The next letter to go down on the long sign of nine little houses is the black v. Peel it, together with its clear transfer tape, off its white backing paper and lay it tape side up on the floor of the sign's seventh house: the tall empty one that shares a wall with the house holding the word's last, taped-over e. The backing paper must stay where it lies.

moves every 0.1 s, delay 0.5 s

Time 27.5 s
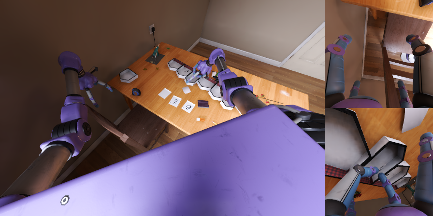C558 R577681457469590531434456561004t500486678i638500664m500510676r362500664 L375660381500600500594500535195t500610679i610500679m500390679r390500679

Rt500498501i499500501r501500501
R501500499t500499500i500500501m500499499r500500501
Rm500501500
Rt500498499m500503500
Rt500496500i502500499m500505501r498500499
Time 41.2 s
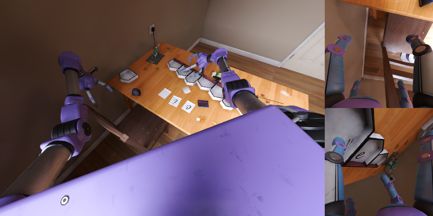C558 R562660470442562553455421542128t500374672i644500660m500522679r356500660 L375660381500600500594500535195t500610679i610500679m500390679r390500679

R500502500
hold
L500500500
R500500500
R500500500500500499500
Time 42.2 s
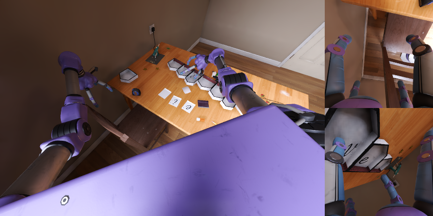C558 R562667470446568549450427546128t500374672i644500660m500522679r356500660 L375660381500600500594500535195t500610679i610500679m500390679r390500679

R502498497i503500497
R502496498
R502495498
R502493498
R502490499
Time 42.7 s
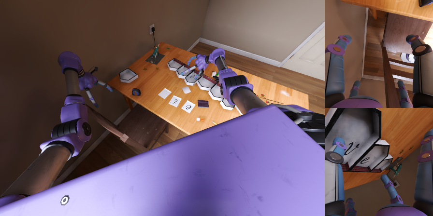C558 R563667469446569549449427546128t500374672i644500660m500522679r356500660 L375660381500600500594500535195t500610679i610500679m500390679r390500679

R501485500
R500482500
R499479499
R499477500
R499484500
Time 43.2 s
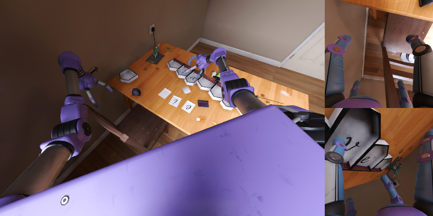C558 R564665468446569549449427546128t500374672i644500660m500522679r356500660 L375660381500600500594500535195t500610679i610500679m500390679r390500679

hold
hold
hold
hold
R498508504503500503500
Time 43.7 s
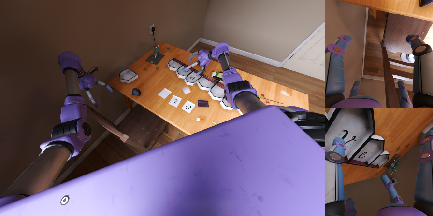C558 R564655468446569549449427546128t500374672i643500660m500522679r356500660 L375660381500600500594500535195t500610679i610500679m500390679r390500679

R497516507505500506500
R496521508506500507500
R497520508507501507500
R497519506505501505500
R497516504503500503500
R498510502
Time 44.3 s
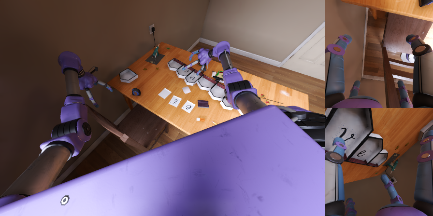C558 R564654468445567550450426545128t500374672i643500660m500522679r356500660 L375660381500600500594500535195t500610679i610500679m500390679r390500679

R499508501
R500505500
R500503500
R502503498
R503502497
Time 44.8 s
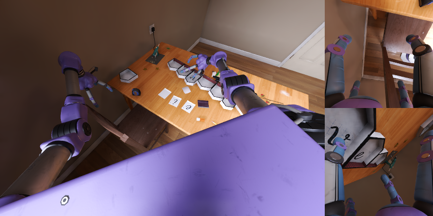C558 R561664472439556556459417538128t500374672i643500660m500522679r356500660 L375660381500600500594500535195t500610679i610500679m500390679r390500679

R504502495
R504502495
R504502495
R504501495
hold
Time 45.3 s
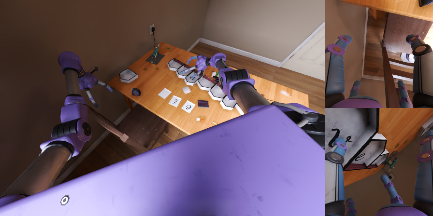C558 R562666472439556556458417538126t500376673i643500660m500522679r356500660 L375660381500600500594500535195t500610679i610500679m500390679r390500679

hold
hold
hold
R500500500
R499498500
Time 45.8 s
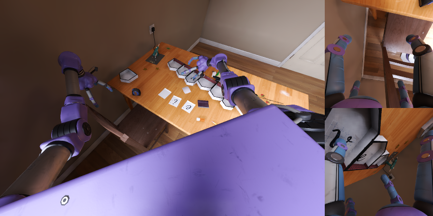C558 R564666470439557556458418538125t500377674i643500660m500522679r356500660 L375660381500600500594500535195t500610679i610500679m500390679r390500679

R499495500
R500492500
R500486500
R499479499
R500472497
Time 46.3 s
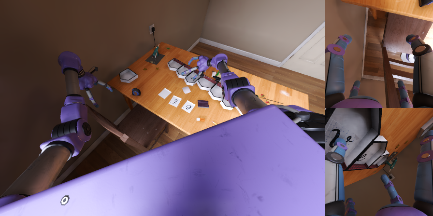C558 R564666470439556556458417538126t500376674i643500660m500522679r356500660 L375660381500600500594500535195t500610679i610500679m500390679r390500679

R500469495
R500479496
R499492498
hold
hold
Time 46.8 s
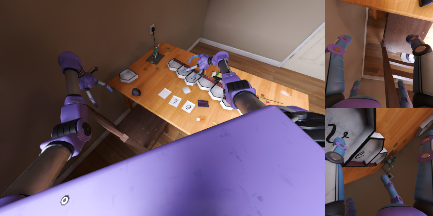C558 R563661470439556556458417538127t500375673i643500660m500522679r356500660 L375660381500600500594500535195t500610679i610500679m500390679r390500679

hold
R501488489t500529509m500541502
R500475478t500554506m500548500
R500469471t500548504
R498470472t500525498
